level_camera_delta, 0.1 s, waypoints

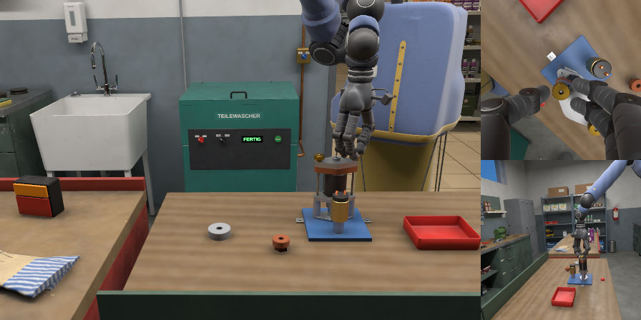R 291 367 1071, 0 100 0, -72 0 -69, 29, tips 0 -27 177, 15 25 178, -15 25 178. Base. Camera 578, -1 34 94, 100 2 0

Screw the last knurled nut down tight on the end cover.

R500502500500501500499t500502500i500499500m500499500 B500500500
